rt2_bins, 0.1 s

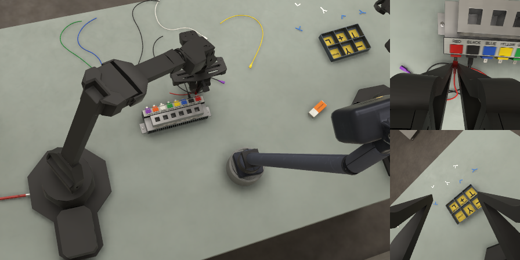R 310 -473 999, 63 1 -78, -43 -83 -36, 66. L 248 82 842, -8 -1 -100, -6 100 -1, 6. Camera -281 384 2057, 31 -21 -93, -25 -96 13

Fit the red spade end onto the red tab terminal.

0 128 128 128 128 128 128 0 127 128 128 127 128 131 248
